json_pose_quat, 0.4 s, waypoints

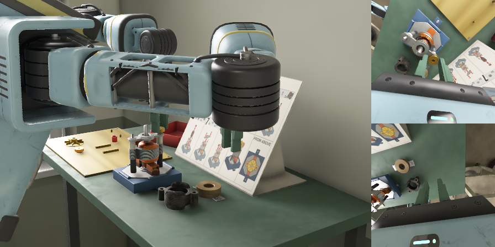R 415 -320 162, 0 0 -100, -11 -99 0, 22. L 434 -40 133, 0 -1 -100, 94 34 0, 28. Base. Camera -297 -1055 500, 60 75 -28, 78 -63 0
{"right": {"position": [0.415, -0.320, 0.162], "rotation": [0.001, -0.998, 0.058, 0.000], "gripper": 0.022}, "left": {"position": [0.434, -0.040, 0.133], "rotation": [0.004, 0.573, 0.820, -0.001], "gripper": 0.028}, "base": [0.000, 0.000, 0.000]}

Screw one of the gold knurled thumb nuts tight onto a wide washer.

{"left": {"rotation": [0.004, 0.254, 0.967, 0.000], "gripper": 0.040}}
